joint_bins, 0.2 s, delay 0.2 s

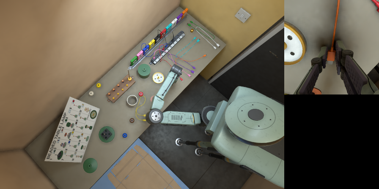R joints -36 101 89 128 -100 -89 170, 553 -163 21, -1 8 -100, -99 -14 0, 16. Torso joints 607. Base. Camera 552 328 1440, 10 -21 -97, -87 -49 1

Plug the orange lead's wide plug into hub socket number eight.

127 137 117 125 115 124 108 18 128 128 128 128
